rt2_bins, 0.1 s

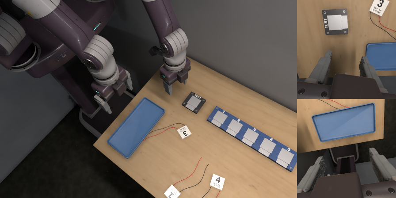R 401 -102 199, 0 0 -100, 0 -100 0, 94. L 502 82 118, 4 0 -100, -23 -97 -1, 60. Camera 732 -261 806, -36 31 -88, 78 61 -10

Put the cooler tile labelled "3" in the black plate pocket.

0 128 128 128 128 128 128 0 141 117 122 128 127 123 92
